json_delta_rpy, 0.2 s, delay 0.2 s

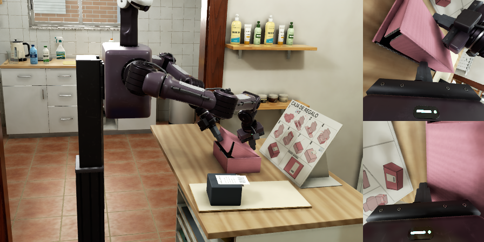R 626 3 946, 34 33 -88, -94 2 -35, 0. L 467 14 990, 43 -49 -76, 33 -70 63, 0. Base. Camera -118 -1623 1583, 23 93 -29, 97 -23 4

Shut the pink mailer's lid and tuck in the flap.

{"left": {"position": {"x": -0.4, "y": -0.1, "z": -0.2}, "rotation": {"roll": 0.0, "pitch": -0.2, "yaw": 0.0}}}
